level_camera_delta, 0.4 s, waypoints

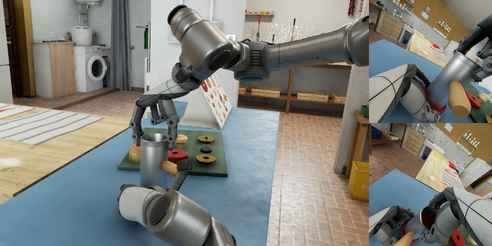R -56 237 676, 0 100 -1, -88 1 48, 53, tips 13 15 134, 26 84 136, 7 83 135, -12 46 60. L -60 355 661, 21 39 90, 98 -4 -22, 45, tips 12 -8 134, 16 -91 135, 7 -48 67, -11 -47 60. Base. Camera 381, 1 27 96, 100 -4 0

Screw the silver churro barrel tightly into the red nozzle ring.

R501502499502603499485t502530493i498486498m500487496 L500500500500500500485t500477498i501523498m500500500r500501500 B500500500
